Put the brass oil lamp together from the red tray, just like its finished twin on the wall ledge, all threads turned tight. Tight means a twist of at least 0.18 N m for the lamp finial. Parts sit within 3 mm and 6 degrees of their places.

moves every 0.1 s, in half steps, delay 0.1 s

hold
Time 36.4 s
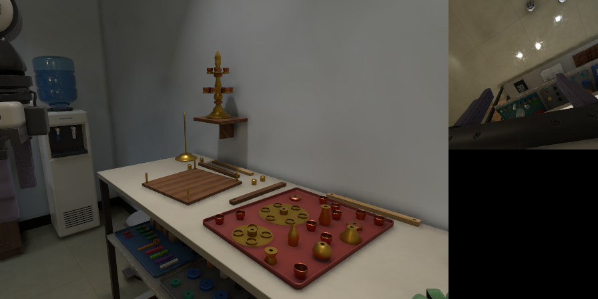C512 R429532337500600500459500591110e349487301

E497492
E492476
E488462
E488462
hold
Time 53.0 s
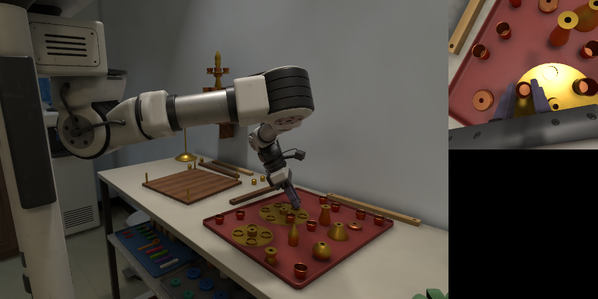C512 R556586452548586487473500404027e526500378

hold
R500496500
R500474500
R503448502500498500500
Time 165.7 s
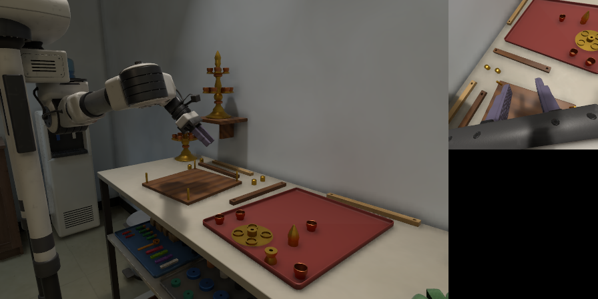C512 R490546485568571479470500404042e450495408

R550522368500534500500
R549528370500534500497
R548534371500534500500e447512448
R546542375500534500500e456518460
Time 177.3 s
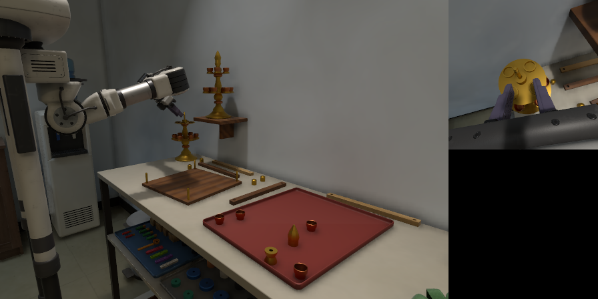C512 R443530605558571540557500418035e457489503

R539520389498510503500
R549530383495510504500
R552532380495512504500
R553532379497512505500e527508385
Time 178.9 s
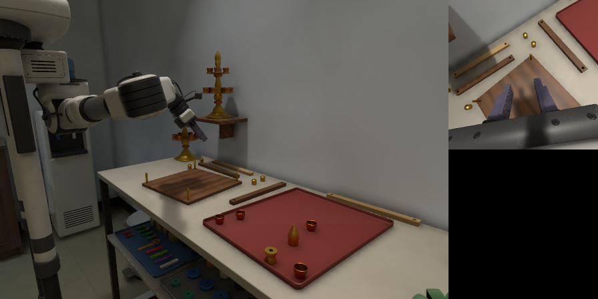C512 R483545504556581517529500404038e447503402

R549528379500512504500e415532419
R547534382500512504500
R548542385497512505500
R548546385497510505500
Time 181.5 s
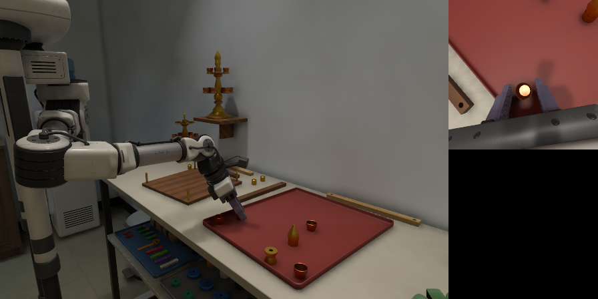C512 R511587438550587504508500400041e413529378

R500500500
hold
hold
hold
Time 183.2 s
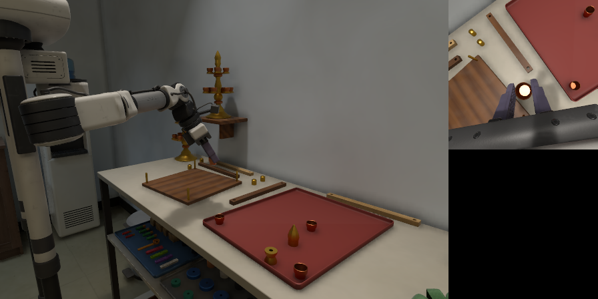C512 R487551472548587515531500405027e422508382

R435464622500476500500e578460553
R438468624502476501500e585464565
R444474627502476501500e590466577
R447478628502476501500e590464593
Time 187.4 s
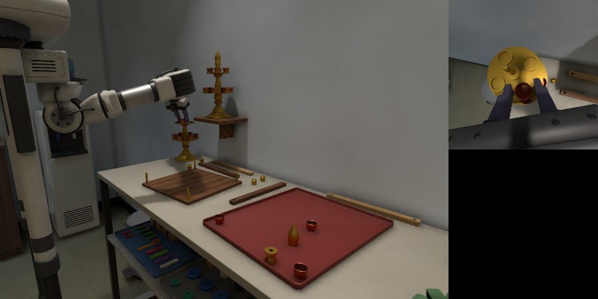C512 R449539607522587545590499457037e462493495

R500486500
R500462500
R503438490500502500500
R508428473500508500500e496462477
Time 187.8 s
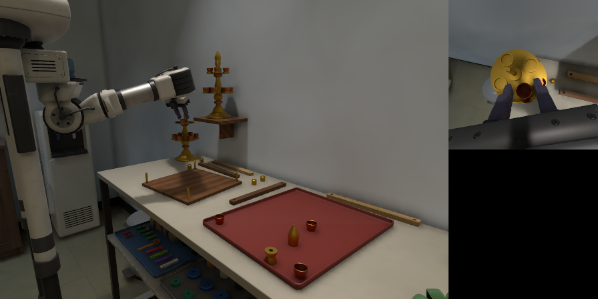C512 R449532606522587545590499456037e461491494

R518444443502516501500e504460452
R528476408500526500500e515474424
R535504382500534500500e523498410
R539516371500538500500e520502397
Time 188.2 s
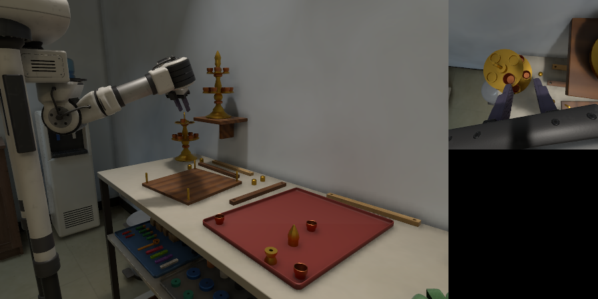C512 R454526589530586541581500441037e464486480

R540522366499538502500e513498393
R540522366497538501500e505494391
R538522366499540502500e498496392
R539522364500540500500e490500389
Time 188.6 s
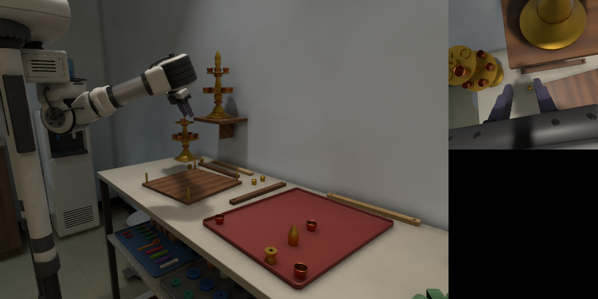C512 R462530561539586531562500421037e465485457

R539520364498540499500e485500387
R540520362497538501500e477504389
R539520364499538502500e470506390
R537520363499540502500e463510390
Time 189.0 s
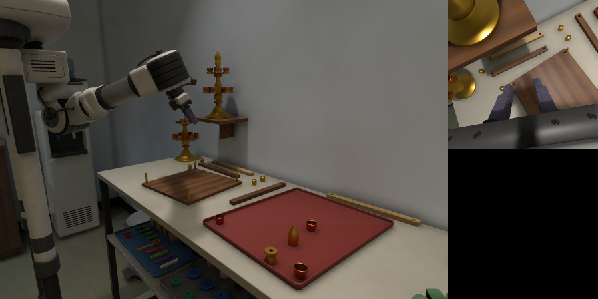C512 R470534532546586519538501408037e461486433

R537518363498540499500e456512393
R537518363498540499500e448514396
R537522363499538502503e440518398
R536526365499538502500e434518404
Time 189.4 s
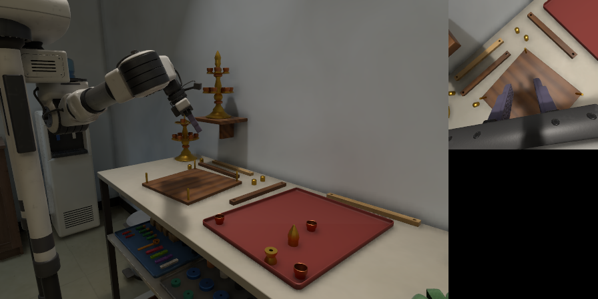C512 R477538504550587506511501401037e450489411

R535532366498538499500
R534538368498538499500
R533546370500538500500
R531554373500536500500e431530439
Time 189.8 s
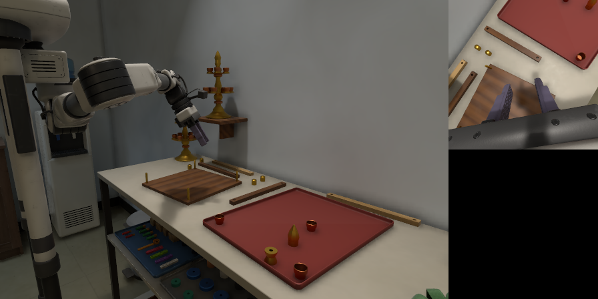C512 R485546476549587492483501401040e436496393

R530562380498534499500e437528449
R528568383497534501500e445532458
R529574386500534500500e448540462
R529576386500532500500e451540468
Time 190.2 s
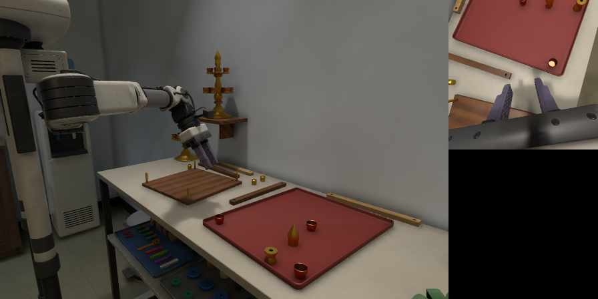C512 R491560451546587480459500409040e423503383

R524576394500530500500e457536474
R521578409500526500500e470540484
R516572434498518499500
R509560466498510499500
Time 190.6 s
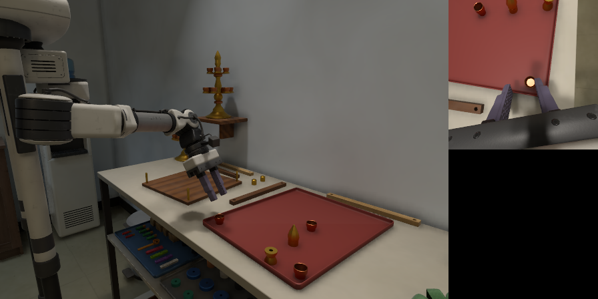C512 R495576432541587472443500418040e416511379

R503538490
R500518500
hold
R500500500
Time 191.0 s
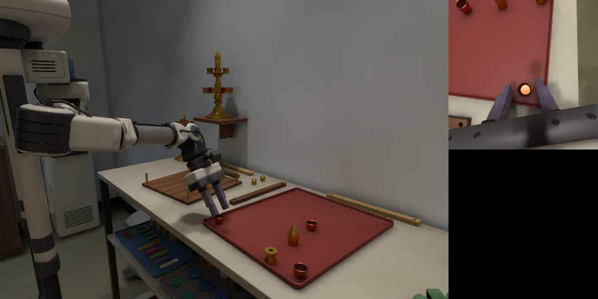C512 R495581430541586471442500419040e416514379

hold
R500506500
R502520501
R502528501
R500528500
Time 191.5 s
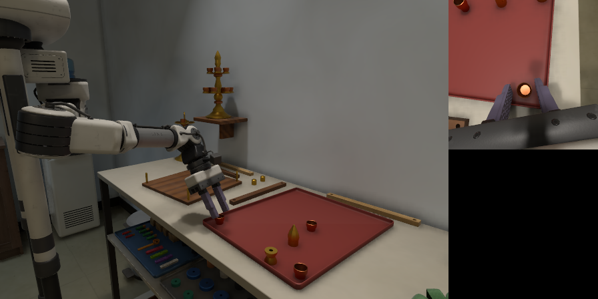C512 R496585430541586471442500419040e417516379

R500520500
hold
hold
R499500502500500500475
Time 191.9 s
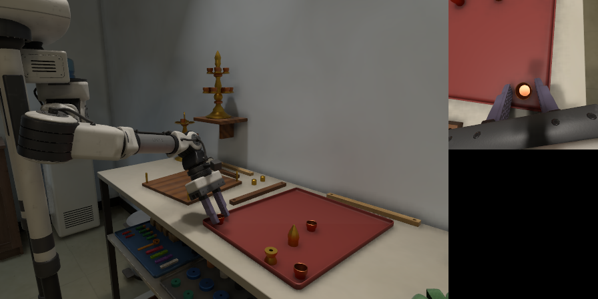C512 R496587430541586471442500419040e417517379

hold
hold
hold
hold
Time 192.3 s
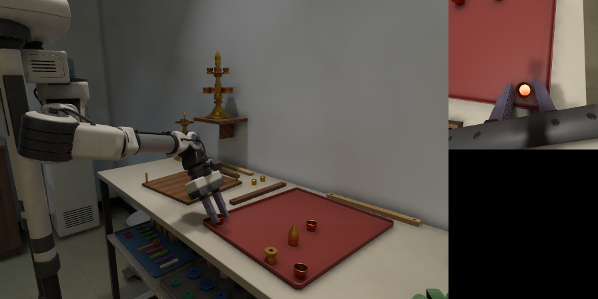C512 R496587430541586471442500419027e417517379

hold
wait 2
R500472500
R499442502
R493412517500498500500
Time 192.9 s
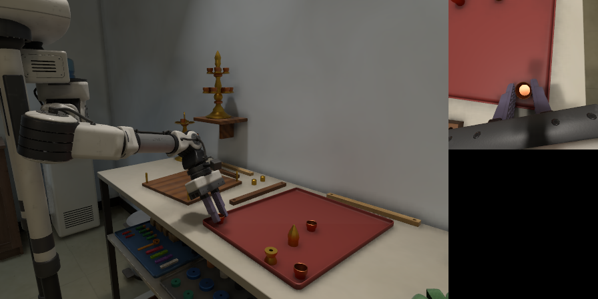C512 R496583431541586471442500419027e417514379

R488398539500496500500
R478404572500490500500
R467424601500486500500e548454529
R462440618500484500500e566460541
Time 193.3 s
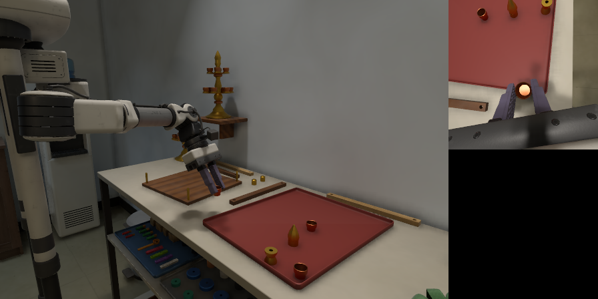C512 R492564441543586473446500416027e422504382

R461448625499484502500e578464550
R461454625501482503500e581468561
R460458626502482501500
R459460628500482500500
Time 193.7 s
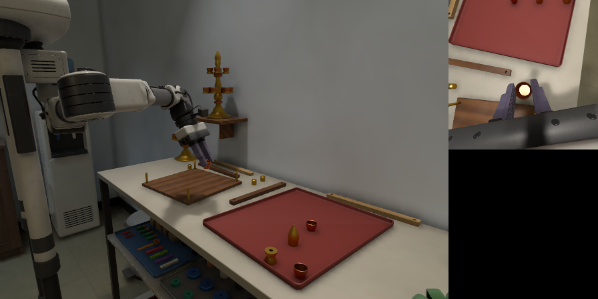C512 R484553467545587478457500410027e438497395

R458464630500482500500
R458470630500482500500e580470608
R457474632502482501500e572472618
R457478632502482501500e563474626
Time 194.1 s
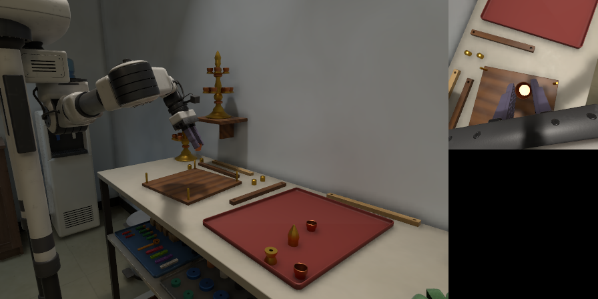C512 R475546494548586484469500405027e455491418

R457480632502482501500e552476629
R457482632500482500500e543478633
R455482631500482500500e530482636
R457482632500482500500e519486634
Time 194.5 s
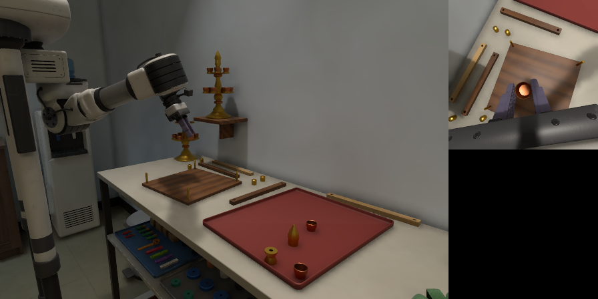C512 R466541522549586490481499402027e465486446

R457482632502482501500e508488630
R457480632502482501500e498488627
R455478631503480499500e489494624
R455476631503480499500e479494621
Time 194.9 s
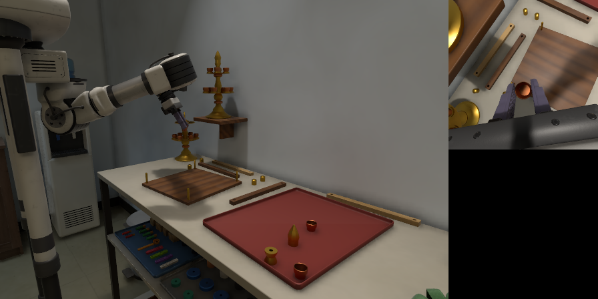C512 R457537550550587496494499400027e464484474

R457476632500482500500e471492614
R459474633500482500500e462494614
R457474632503482499500e456498608
R458472630503480499500e450500603
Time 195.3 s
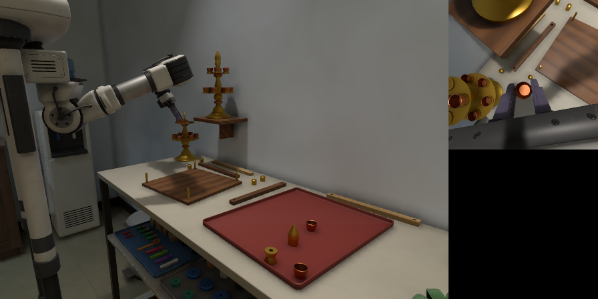C512 R448532578550587503507499400027e456483498

R459470628503480499500e443500599
R463472621501482498500e438502591
R466474611501484498500e437502581
R474480584502488501500
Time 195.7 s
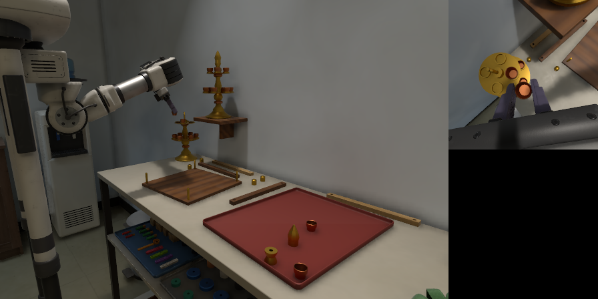C512 R439526604549587509520499402027e443483518

R485486556502492501500
R496494528
R500498509501498498500
hold
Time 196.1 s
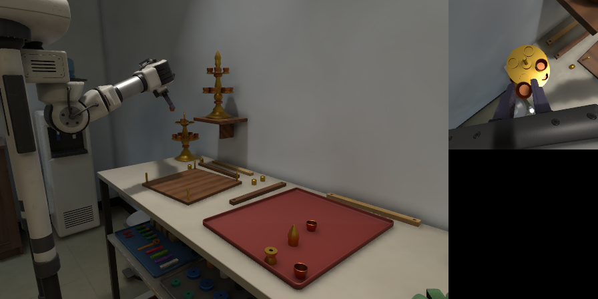C512 R436524614548587512525500403027e438484524

hold
hold
hold
R514516503
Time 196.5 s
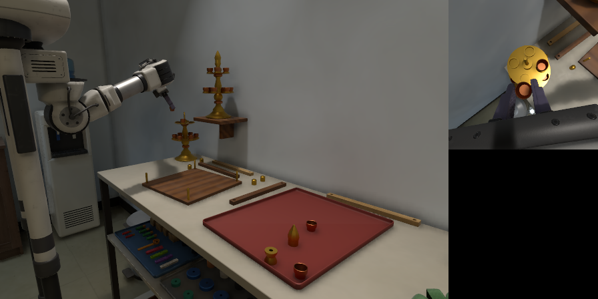C512 R436524614549587512525500403027e439484523

R528532507
R534548509
R527552508
R516546504
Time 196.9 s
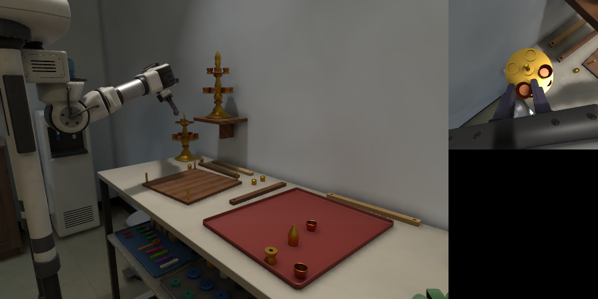C512 R442533616549587512525500403027e441489524

R506536501e507514499
R500526500e503504499
R498518499
R498510499
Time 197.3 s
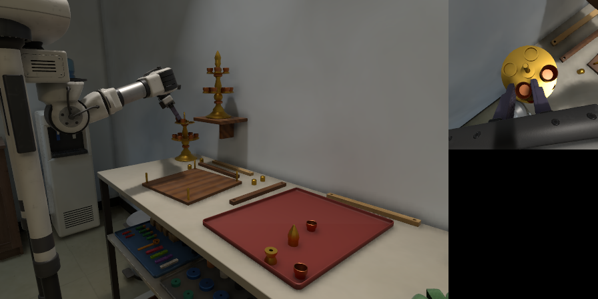C512 R442539616549586512525500403027e442491523

hold
hold
R502502501500500500510
hold
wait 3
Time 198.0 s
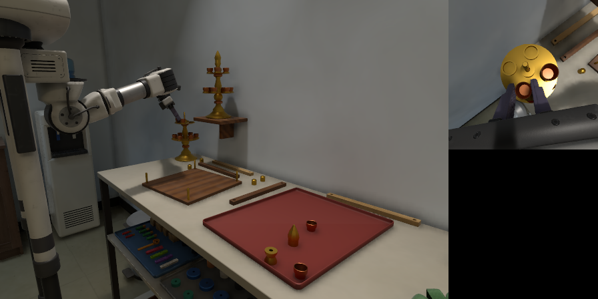C512 R442539616549587512525500403035e442491523

hold
R498494499
R498474499
R501452498
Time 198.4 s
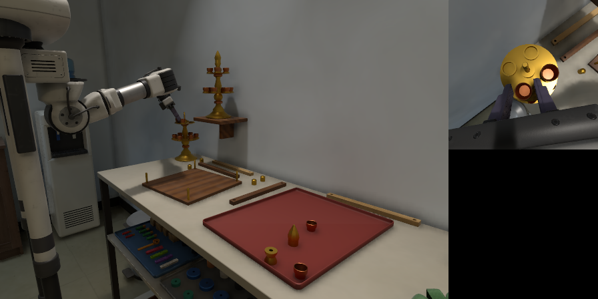C512 R442538616549587512525500403037e442490523

R507432483
R514426462500502500500
R525446429500504500500e536462440
R535474400500506500500e553468413
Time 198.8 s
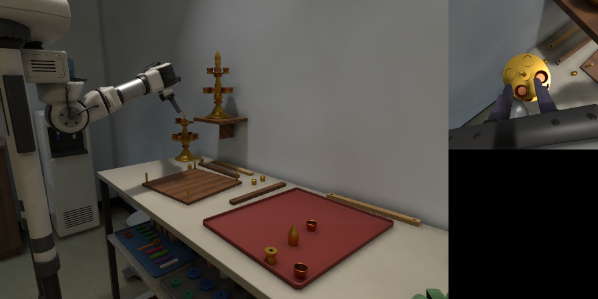C512 R444525610549586512524500403037e445484516

R543494382500506500500e563480395
R545502374499506502500e560488387
R547506373499506502500e553492383
R547506373497506501500e544496380
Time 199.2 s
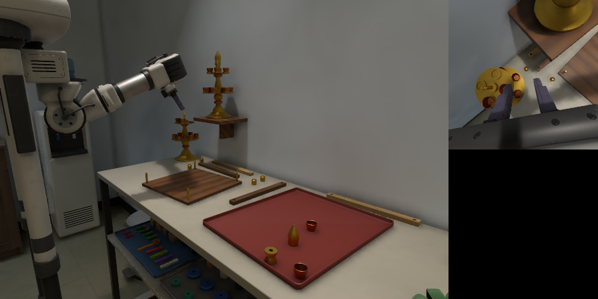C512 R453523586549587511521500402037e458480493

R551506375498508499500e536500378
R553508376500508500500e528504376
R554510377499506502500e520508369
R559510377499506502500e510514371
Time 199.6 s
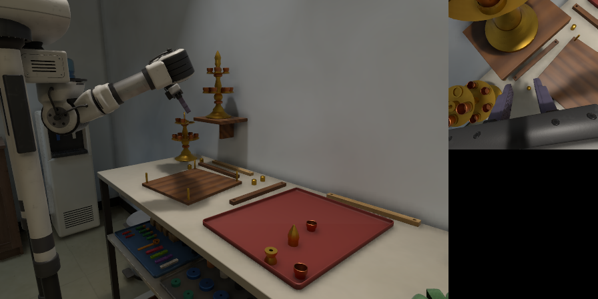C512 R463525560550586509516501401037e464481467

R562512379497506501500e502520373
R563512382497506501503e494522375
R565514383500506500500e484524377
R568514385500508500500e477528380
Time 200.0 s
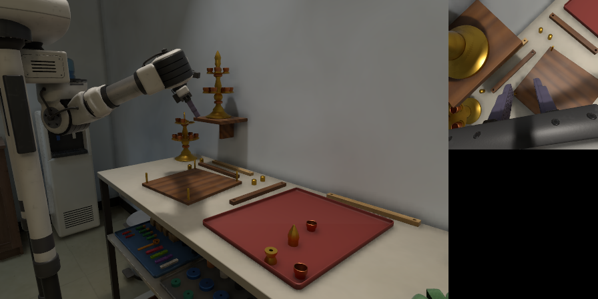C512 R476527534550587506512500401037e463485440

R568514385498508499500e470532385
R567514386498506499500e462532395
R567514386500506500500e455532400
R568514385500506500500e452532409
